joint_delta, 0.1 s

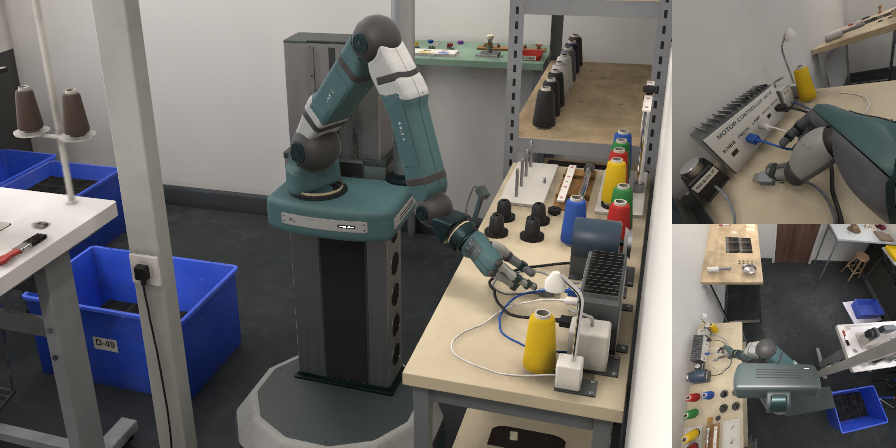R joints -64 31 129 -45 74, 283 530 828, -23 84 -49, 97 23 -6, 18, tips 15 23 124, 15 70 125, 7 43 74. Torso joints 490. Base. Camera 1772 747 1612, -84 -35 -41, -36 93 -4

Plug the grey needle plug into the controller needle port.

R480502512486504501t499500500i500500500m500500500 B500500500
